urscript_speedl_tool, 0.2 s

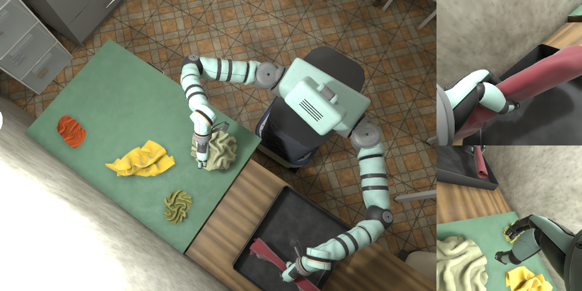R -63 1082 227, 0 100 0, -17 0 -98, 40, tips 13 13 104, 18 66 105, 4 66 105. L 230 1181 -184, -13 99 9, 57 0 82, 2, tips 11 -25 104, 15 -41 105, 3 -38 103. Base. Camera 1245, -1 97 25, 100 1 0

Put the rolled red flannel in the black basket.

speedl(in_tool([0.000, 0.000, 0.000, 0.00, 0.00, 0.00]), a=5) # right
rq_move(127) # right
set_thumb([0.000, 0.000, 0.000]) # right
set_index([0.000, 0.000, 0.000]) # right
set_middle([0.000, 0.000, 0.000]) # right
speedl(in_tool([-0.003, -0.005, 0.023, 0.00, 0.00, 0.00]), a=5) # left
rq_move(255) # left
set_thumb([0.000, 0.000, 0.000]) # left
set_index([0.000, 0.000, 0.000]) # left
set_middle([0.000, 0.000, 0.000]) # left
set_base([0.000, 0.000, 0.00])
